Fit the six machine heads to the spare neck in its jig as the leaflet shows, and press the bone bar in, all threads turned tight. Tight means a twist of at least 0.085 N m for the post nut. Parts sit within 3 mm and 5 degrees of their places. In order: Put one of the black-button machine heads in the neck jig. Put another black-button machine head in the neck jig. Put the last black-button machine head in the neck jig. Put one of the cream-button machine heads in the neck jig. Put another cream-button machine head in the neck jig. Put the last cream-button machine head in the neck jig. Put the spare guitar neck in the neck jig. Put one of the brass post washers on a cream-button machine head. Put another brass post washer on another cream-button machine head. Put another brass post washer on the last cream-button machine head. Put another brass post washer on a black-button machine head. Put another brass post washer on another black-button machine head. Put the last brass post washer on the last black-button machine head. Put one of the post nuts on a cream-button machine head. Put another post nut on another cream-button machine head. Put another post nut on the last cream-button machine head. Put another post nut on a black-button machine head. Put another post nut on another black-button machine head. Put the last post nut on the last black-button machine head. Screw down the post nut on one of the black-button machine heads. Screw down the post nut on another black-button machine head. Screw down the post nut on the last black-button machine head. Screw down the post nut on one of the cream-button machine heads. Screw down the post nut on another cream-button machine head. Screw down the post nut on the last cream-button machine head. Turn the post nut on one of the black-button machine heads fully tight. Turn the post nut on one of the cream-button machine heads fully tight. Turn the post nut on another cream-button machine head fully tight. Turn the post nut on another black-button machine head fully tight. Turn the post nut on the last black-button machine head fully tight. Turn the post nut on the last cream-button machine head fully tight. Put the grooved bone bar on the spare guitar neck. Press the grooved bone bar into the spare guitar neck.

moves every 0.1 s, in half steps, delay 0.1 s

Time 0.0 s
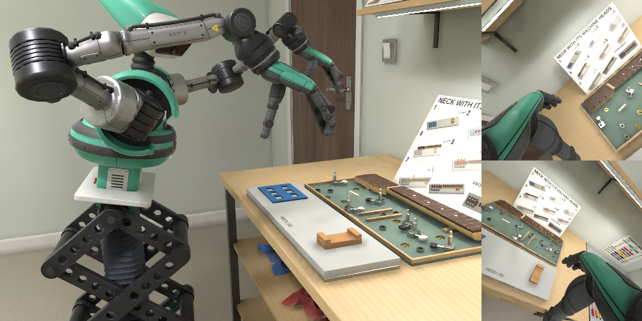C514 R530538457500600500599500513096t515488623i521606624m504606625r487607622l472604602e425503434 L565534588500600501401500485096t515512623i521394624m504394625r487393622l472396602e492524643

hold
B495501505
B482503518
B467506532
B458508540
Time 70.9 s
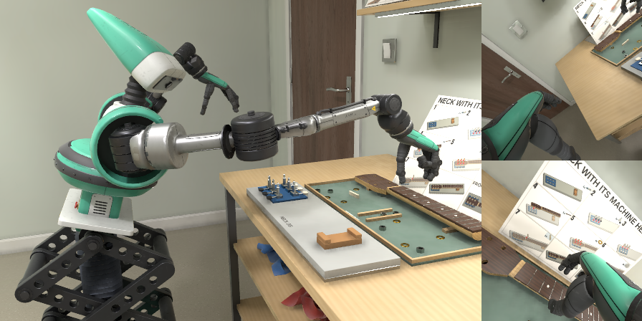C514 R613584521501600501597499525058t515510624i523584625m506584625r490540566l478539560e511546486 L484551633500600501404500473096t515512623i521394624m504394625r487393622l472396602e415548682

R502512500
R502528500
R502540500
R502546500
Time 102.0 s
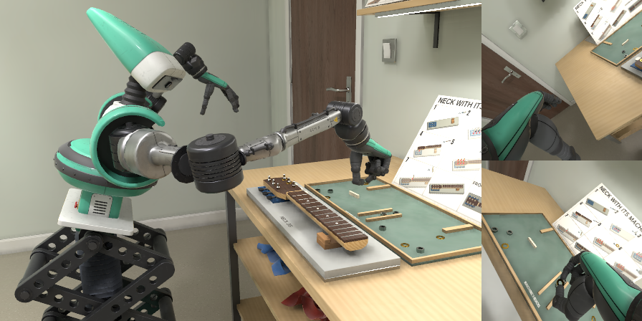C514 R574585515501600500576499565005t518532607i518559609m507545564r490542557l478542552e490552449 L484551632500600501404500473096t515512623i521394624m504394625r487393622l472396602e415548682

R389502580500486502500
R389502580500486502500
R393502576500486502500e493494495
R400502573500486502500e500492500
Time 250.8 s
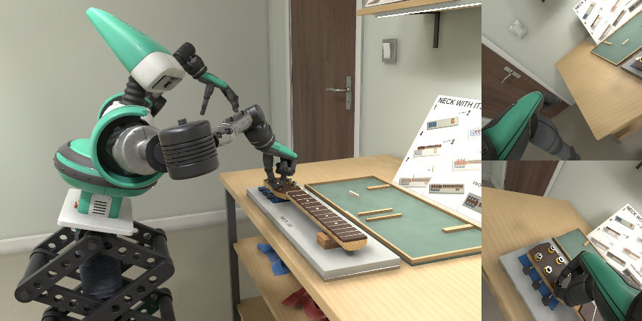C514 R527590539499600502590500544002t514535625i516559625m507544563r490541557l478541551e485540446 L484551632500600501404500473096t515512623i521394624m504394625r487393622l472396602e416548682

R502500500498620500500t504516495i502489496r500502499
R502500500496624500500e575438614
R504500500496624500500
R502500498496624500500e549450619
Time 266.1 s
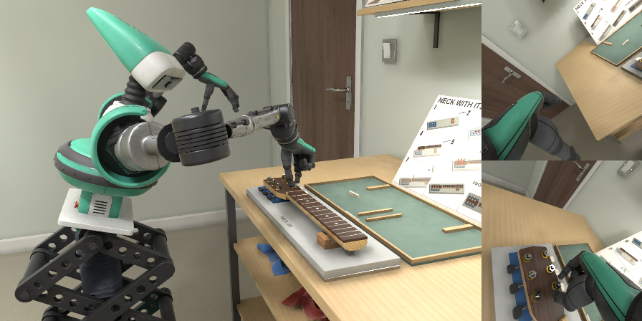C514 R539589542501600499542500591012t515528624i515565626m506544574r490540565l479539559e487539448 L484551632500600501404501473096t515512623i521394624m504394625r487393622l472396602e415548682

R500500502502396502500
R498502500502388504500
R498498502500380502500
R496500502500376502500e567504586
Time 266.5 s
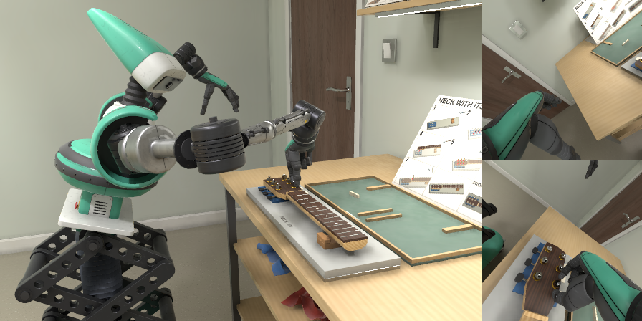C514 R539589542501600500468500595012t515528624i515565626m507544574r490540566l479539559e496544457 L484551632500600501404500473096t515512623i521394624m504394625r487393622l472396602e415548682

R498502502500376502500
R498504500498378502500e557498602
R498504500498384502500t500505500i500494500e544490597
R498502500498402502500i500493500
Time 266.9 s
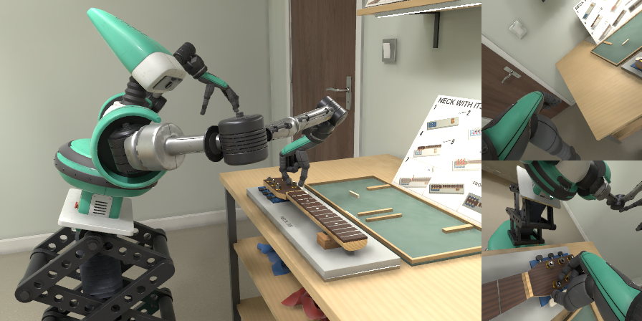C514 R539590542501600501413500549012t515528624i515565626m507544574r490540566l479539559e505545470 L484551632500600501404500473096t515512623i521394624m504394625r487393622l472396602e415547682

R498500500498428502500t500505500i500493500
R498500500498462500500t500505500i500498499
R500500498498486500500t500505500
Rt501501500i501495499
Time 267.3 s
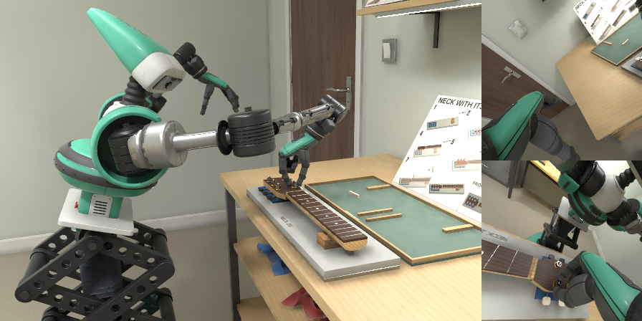C514 R538590542500600502400500509004t515533625i515560626m507544574r490540566l479539559e510544482 L484551633500600501404500473096t515512623i521394624m504394625r487393622l472396602e415547682

Rt501505498i502489498m500500499r500500499l500500499
R498500500498502500500t502510496i503483495m500500497r500500497l500500497
R500500500498524500500t502514495i503483494l501500497e494496485
R502500500500552500500m500500497r500500497
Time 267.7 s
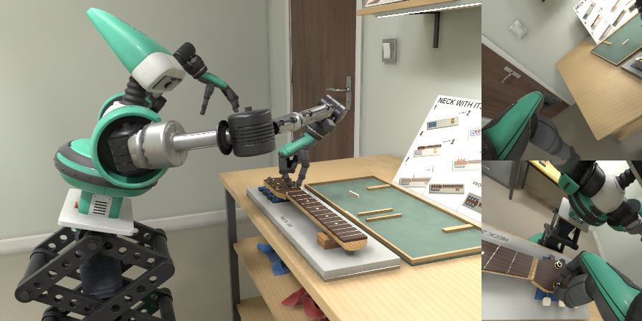C514 R538590542500600500401500513002t515534624i517557626m507544572r490540563l479539557e510544482 L484551633500600501404500473096t515512623i521394624m504394625r487393622l472396602e415547682

R502500498500584500500t502515495m500500497r500500497l501501498e476500435
R502500498500606500500i502484494m500500497l501501498
R502500500502620500500m500500497r500500497l500500498e449498402
R502500500502624498500t504515495m500500497l500500498
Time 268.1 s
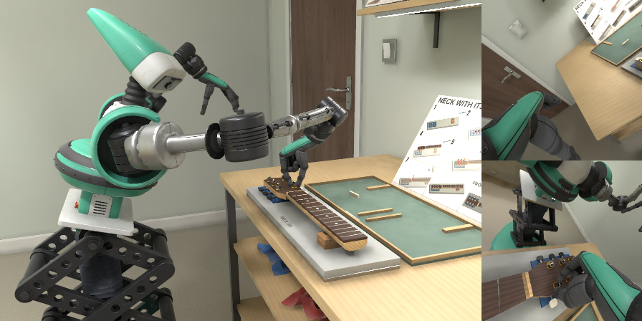C514 R538590542500600500423500563002t514534624i517557626m507544568r490540561l479540555e506544472 L484551633500600501404500473096t515512623i521394624m504394625r487393622l472396602e415547682

R502500498502624498500m500500497r500501497l500500498
R502500498502622500500e435496419
R502500500502616500500m500500497r500501498l500501498
R500500500502610500500
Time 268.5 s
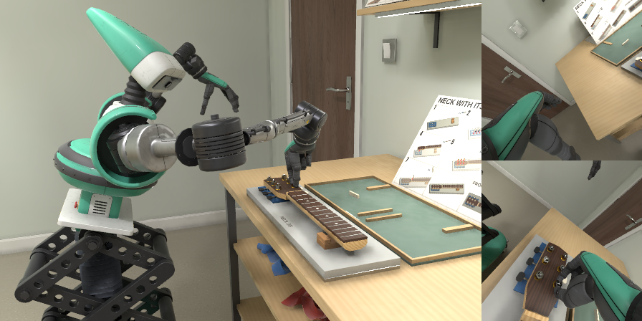C514 R539590542500600500495500600002t514534624i517557626m507544565r490541558l479540553e494543454 L484551633500600501404500473096t515512623i521394624m504394625r487393622l472396602e415547682

R500500500502604498500
R500500500502600498500t504515495m500501499r499501499l500501499
R500500500500598500500e494480499
R500500500500600500500
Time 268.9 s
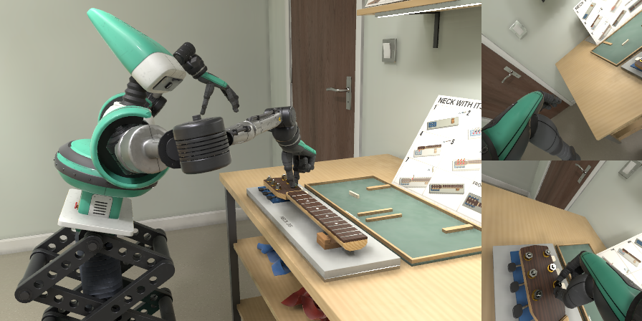C514 R539590542500600501562500579002t515534624i517557626m507544563r490542556l478541551e487542447 L484551632500600501404500473096t515512623i521394624m504394625r487393622l472396602e415548682

R500500500500604500500
R500500500500610498500e541460555
R500500500498616498500
R500500500498622500500e559446599
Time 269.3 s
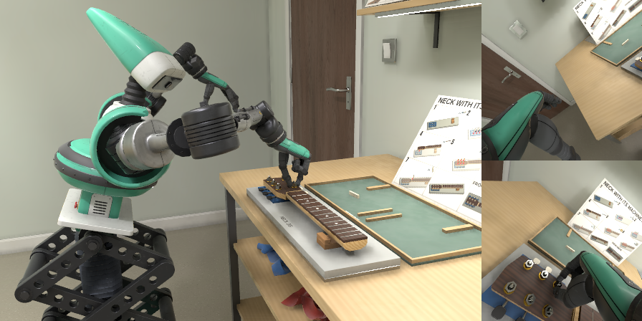C514 R539590542500600502598500518003t515533624i517557626m507545563r490542556l478542551e490536452 L484551632500600501404500473096t515512623i521394624m504394625r487393622l472396602e415547682

R500500500498624500500i501486495r500501500
R500500500498624500500e551462617
R500500500496622500500
R500500500496610502500e525468600
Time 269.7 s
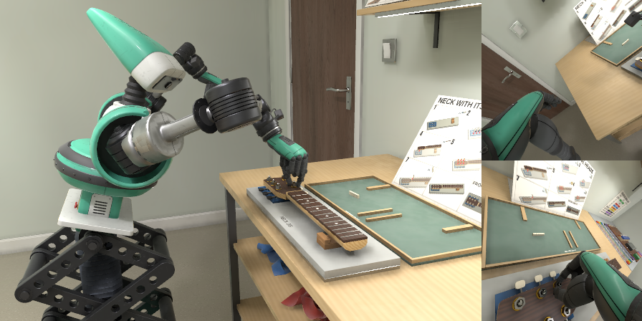C514 R539590542501600502572501431003t515533624i516556626m507545563r490543556l478542551e503527477 L484551633500600501404501473096t515512623i521394624m504394625r487393622l472396602e415547682

R500500500498592502500i502487495e508460584
R500500500498564502500t503507498i501494498
R500500500498534502500t501500500i500501500
R500500500500512502500t501499500i500501500
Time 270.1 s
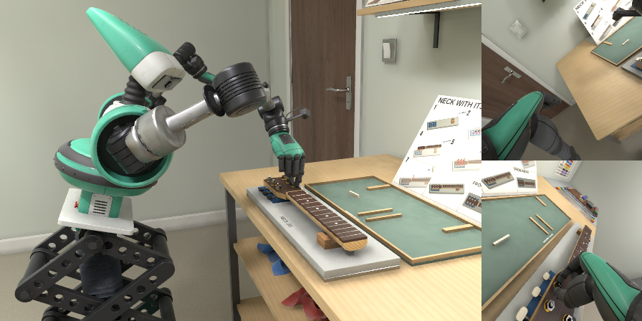C514 R539590542501600501534500406004t514532624i516557626m507545563r490543556l478542551e504522487 L484551633500600501404501473096t515512623i521394624m504394625r487393622l472396602e415547682

R500500500t501499500i500502500
R500500500500484502500t501498500i500502500
R498498500498456500500t501497500i500503500e489490475
R498496500500422500500t501494500i499509500m500500502r500500503l500499501
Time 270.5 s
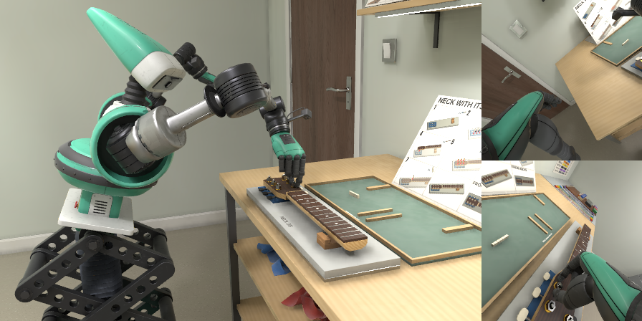C514 R539590542500600501538501408007t514530625i516559626m507545563r490543556l478542551e505522488 L484551633500600501404500473096t515512623i521394624m504394625r487393622l472396602e415547682

R500496500500396500500t500497500m500499507r500499504l501498505e470494423
R500494500500382500500t500500499i499505500m500499505r500497505l500499504
R500496500500378500500t500502500i500501500m500499507r500498505l500499503
R498496500500378500500m499500505r500500503l501498503e452540387
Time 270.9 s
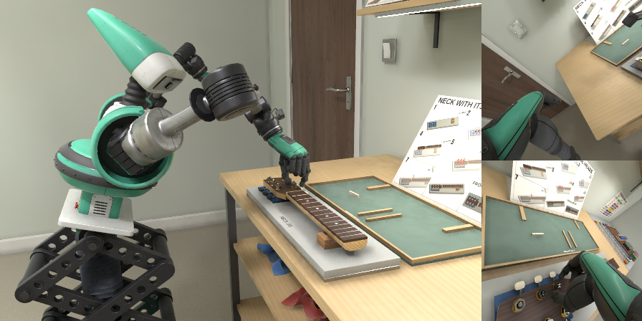C514 R539589542500600501594500465013t515527624i515567626m507544569r490540562l478540555e497523469 L484551633500600501404500473096t515512623i521394624m504394625r487393622l472396602e415548682

R498498500500378500500m499500505r500501503l501498503
R498498500502382500500r500500502e448556410
R500500500502388500500r500500502l500500502
R502500500502394500500
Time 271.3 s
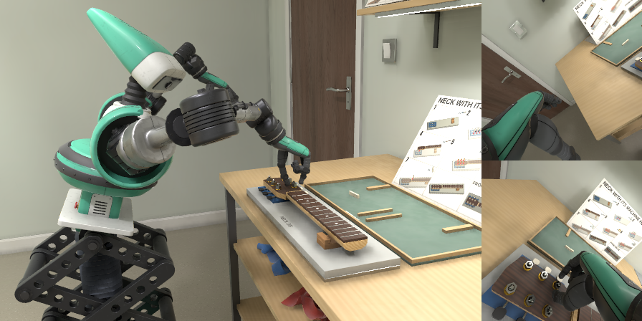C514 R539589542500600500594500535013t515528625i515567626m506543574r490541565l479538558e490531454 L484551632500600501404500473096t515512623i521394624m504394625r487393622l472396602e415547682

R500500500502398500500r500499501l500501501e480532472
R502500500502400502500r500499501e499532488
R502498502502400502500e516538500
R500500502502400502500e530544516 Le500500498
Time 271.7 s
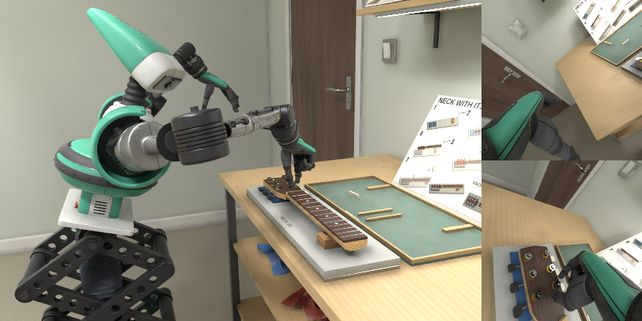C514 R539589542501600499541500591013t515528625i515567626m506543574r490540566l478539559e487540448 L484551633500600501404501473096t515512623i521394624m504394625r487393622l472396602e415547682

R498500500502394502500
R498500500500388502500
R498500502500380502500
R498502502500378504500e565504585
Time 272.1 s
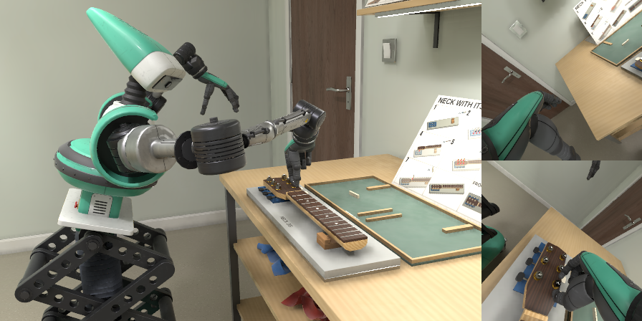C514 R539589542502600500467501594013t515528625i515567626m506543574r490540566l478539559e497545457 L484551632500600501404500473096t515512623i521394624m504394625r487393622l472396602e415547682

R498502502500376504500
R498502500498376502500e555494602
R498502500498386502500t500506500i500494500e544490597
R498500500498404502500
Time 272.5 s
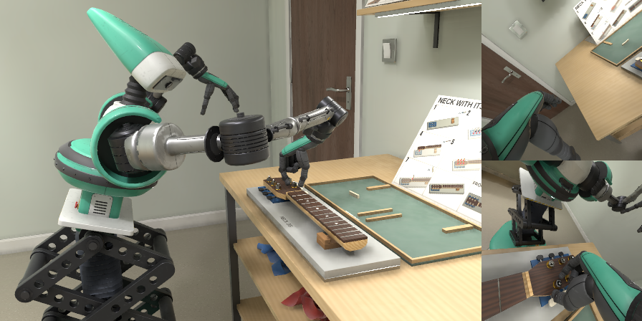C514 R539590542501600501412500547012t515528625i516567626m506543574r490540566l478539559e505545471 L484551632500600501404500473096t515512623i521394624m504394625r487393622l472396602e415548682

R498502500498432502500i500494500
R498500500498464500500t500505500i500493500
Rt500505500i501493500
Rt500501499i501496499
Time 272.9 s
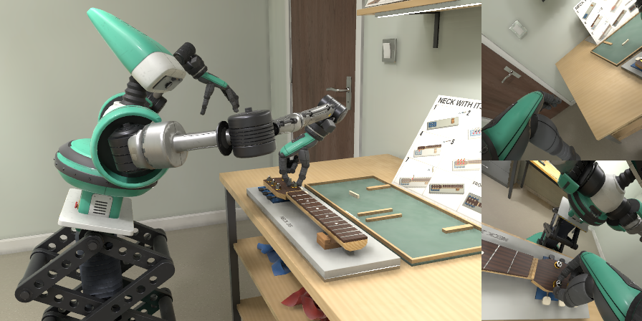C514 R538590542500600501400500509003t515534625i515560627m506543574r490540566l478539559e510544482 L484551633500600501404500473096t515512623i521394624m504394625r487393622l472396602e415548682

Rt500506498i501492497r500500499
R502500500498504500500t501512496i502488495m501500497r500500497l501501498
R502500500500526500500t502516495i503485494e494496483
R500500500500554500500m500500497r500500497l501501497
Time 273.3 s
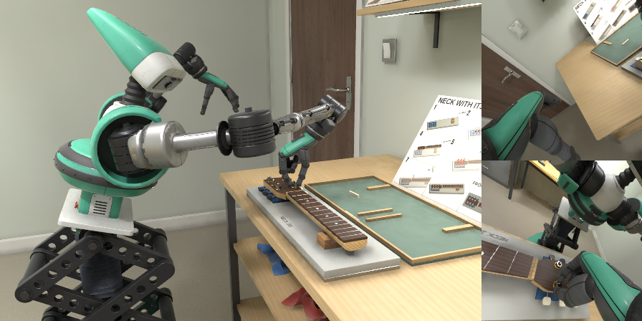C514 R538590542500600501401500514002t515535624i516558626m507544572r490540564l479540558e510544481 L484551633500600501404500473096t515512623i521394624m504394625r487393622l472396602e415548682

R500500498500586500500i502485495m500500497r500500497e476498435
R500500500500608500500m500500497r500500497l500500498
R502500500502620500500t503515495m500500497r500500497l500500498e449500402
R502500500502622500500
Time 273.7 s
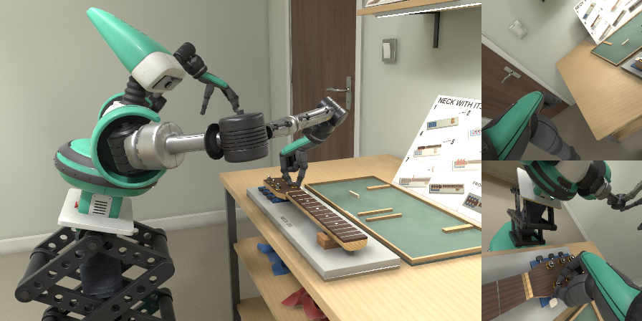C514 R538590542500600500424500565001t514535624i516558626m507544569r490540561l479540555e505544471 L484551632500600501404500473096t515512623i521394624m504394625r487393622l472396602e415548682

R502500500502624500500m500500497r500501497l500501498
R502500500502622500500e436496421
R502500500502616498500
R500500500502608498500m500500497r500501498l500501498
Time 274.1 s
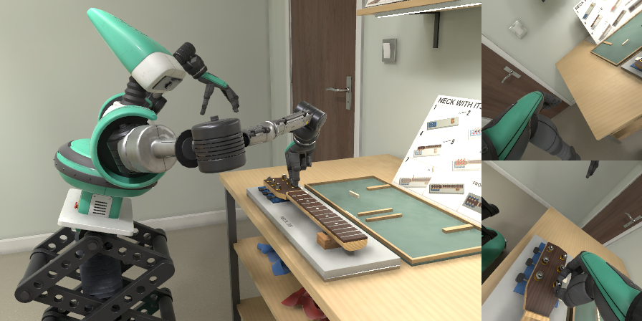C514 R539590542500600499507501600001t515535624i516558626m507544565r490541558l478541553e491543451 L484551632500600501404500473096t515512623i521394624m504394625r487393622l472396602e416548682

R500500500502602498500
R500500500502600500500e480488486
R502500500502598500500t503515495m500501499r499501499
R502500500500602500500
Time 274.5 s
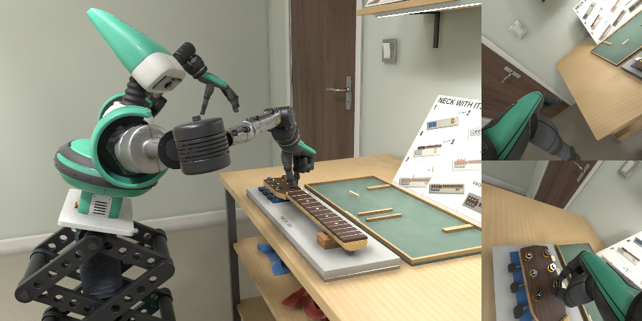C514 R539590542500600501569500572002t515534624i516558626m507544563r490542556l478542551e486541447 L484551632500600501404500473096t515512623i521394624m504394625r487393622l472396602e415548682

R502500500500604500500e529468537
R502500502498612500500
R502500500498618500500e554446580
R502500500498622498500
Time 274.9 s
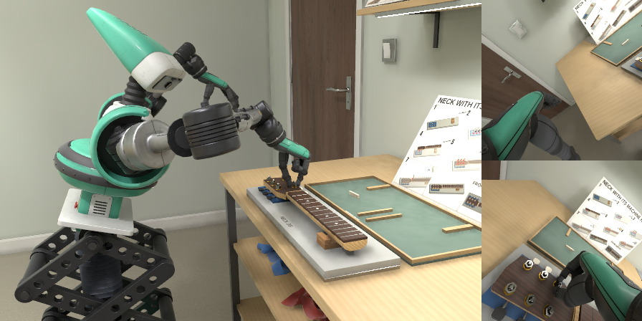C514 R539590542499600501599500516002t515534625i516558626m507545563r489542556l478542551e491537453 L484551632500600501404500473096t515512623i521394624m504394625r487393622l472396602e415548682

R502500500498622498500
R500500500498624500500e553470614
R500500500498622502500e538466612
R500500498496610502500e519454602
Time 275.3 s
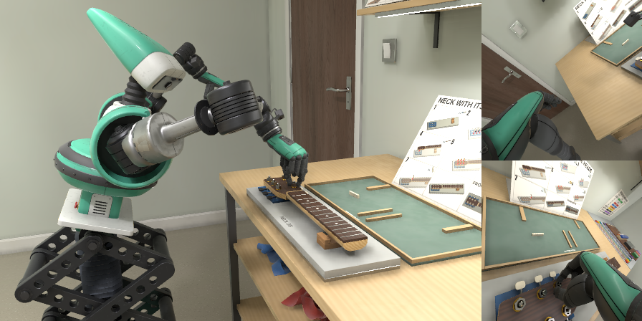C514 R539590542501600502578501437002t514534625i516557626m507545563r489542556l478542551e502529472 L484551633500600501404500473096t515512623i521394624m504394625r487393622l472396602e416548682

R500500498496592502500t504515496i501489496r500501500e506458582
R500500498498562502500t502507498i500495498
R500500498500532502500t501500500i500501500r500499500e501490526
Rt500499500r500499500
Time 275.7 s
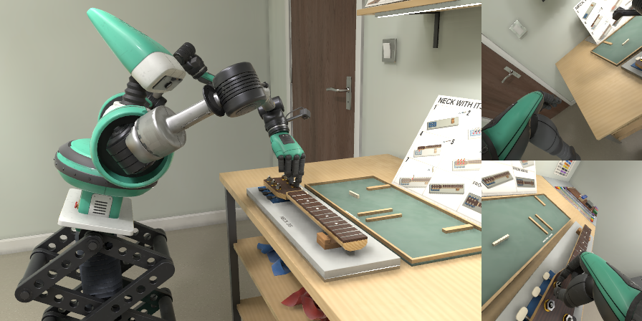C514 R539590542501600501533501405004t513532625i516558626m507545563r490542556l478542551e504522488 L484551633500600501404500473096t515512623i521394624m504394625r487393622l472396602e415548682

Rt501499500i500502500
R500500500498480502500t501499500i500503500
R500498502498452500500t501497500i499504500
R500496500500420500500t501495499i499507500m500499505r500500503l501498502e481494446
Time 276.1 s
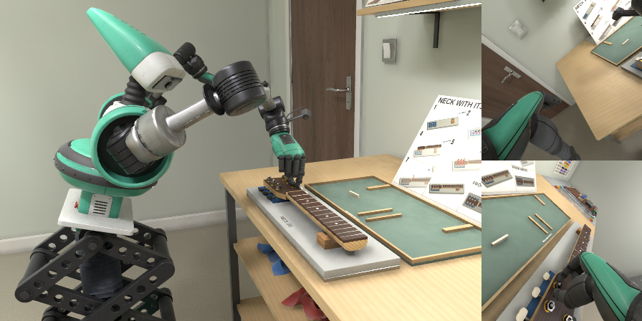C514 R539590542500600501545500411008t514530625i516560626m507545563r490542556l478542551e503521486 L484551633500600501404500473096t515512623i521394624m504394625r487393622l472396602e415548682

R500496500500396500500t501495499m500499504r500499503l500499503
R500496500500382500500t501499500m500499508r500499507l501498505e463510400
R498496500500378500500t501501500m500500504l500499503
R498496502500376500500m500501504
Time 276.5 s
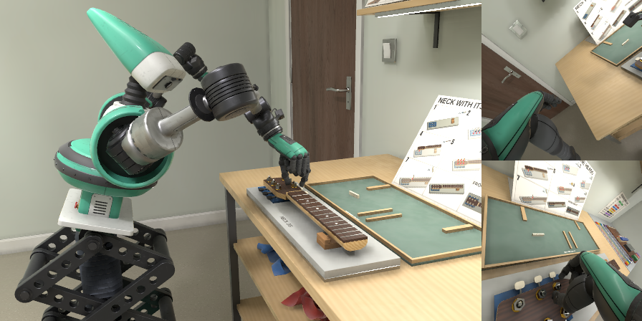C514 R539590542500600501594500466014t515526624i515566626m507543570r490540562l478540556e497523469 L484551632500600501404500473096t515512623i521394624m504394625r487393622l472396602e416548682

R498498502500378500500m500500502r500500502l500500502
R500498500502382500500m499500502r500500502
R500500500502388500500m499500502r500500502
R500498500502394500500m500500502l501500502
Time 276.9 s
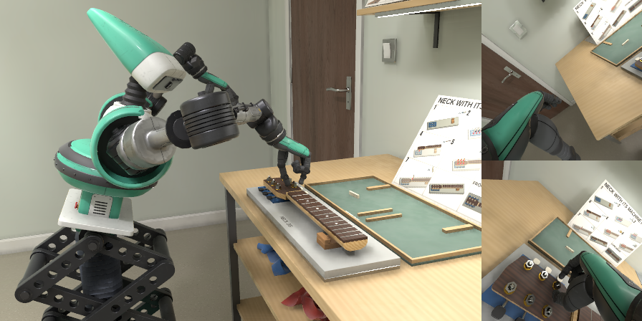C514 R539589542500600500593500537013t515527624i515566626m506544572r490540565l478540558e490532454 L484551632500600501404500473096t515512623i521394624m504394625r487393622l472396602e415548682

R500498500502398502500m500500502r500500501
R502498500502402502500
R502500500502402502500
R500500502502400502500e531532518 Le500500498
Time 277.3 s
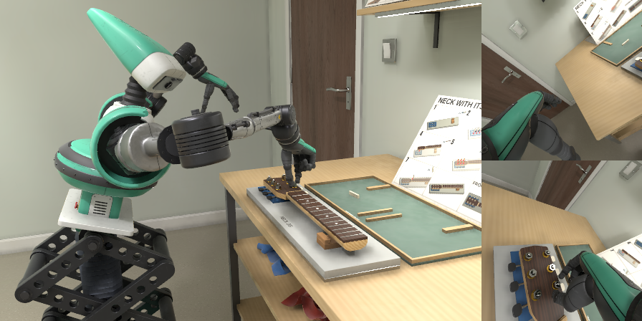C514 R539589542501600500547500588013t515527624i515566626m506543574r490540566l479540559e486539448 L484551632500600501404500473096t515512623i521394624m504394625r487393622l472396602e416548682

R498500502502394502500
R498500500500386502500
R500498500500378502500
R498500502500376502500e565504587
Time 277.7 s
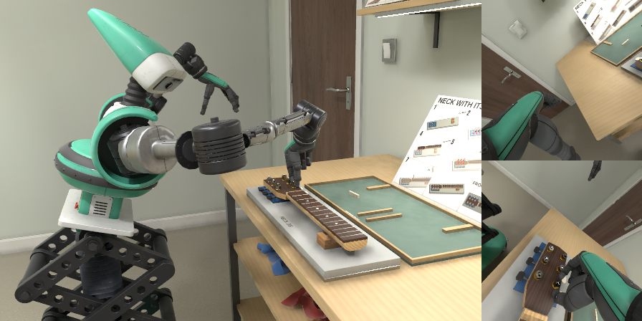C514 R539589542501600500475501597013t515527624i515566626m506543574r490540566l479540559e494544454 L484551632500600501404500473096t515512623i521394624m504394625r487393622l472396602e416548682

R498502502500376502500
R496502502500378502500e553490600
R496504500498388502500t500505500i500494500
R498500500498406502500e530484581
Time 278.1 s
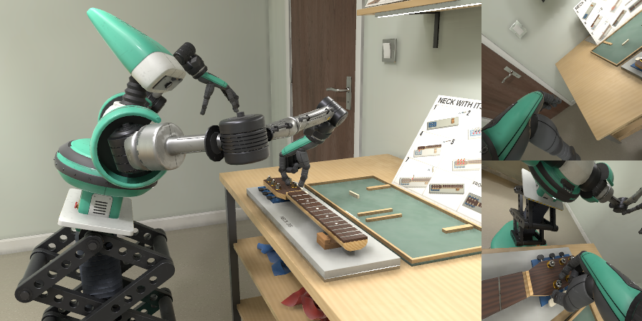C514 R539590542501600502411500545013t515527624i515566626m506544574r490540566l479540559e506545471 L484551632500600501404500473096t515512623i521394624m504394625r487393622l472396602e415547682

R500500500496434502500i500494500
R500500500496468500500t500504500i501494500
R500500500498490500500t500504500i500499500
R500500498t500504500
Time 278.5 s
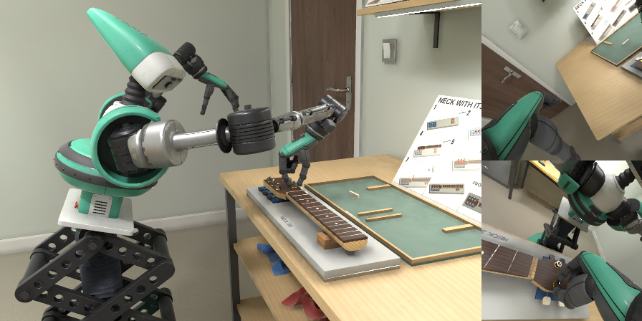C514 R538590542500600501400500509004t515533624i515560626m506544574r490540566l479540559e510543482 L484551633500600501404500473096t515512623i521394624m504394625r487393622l472396602e415547682

Rt500501500i501495499
R500500500500506500500t501506498i502488497m500500498r500500499l500500499
R500500500500528500500t502511496i503483495m500500497r500500497l500500497
R500500500500558500500t502514495i503483494m500500497
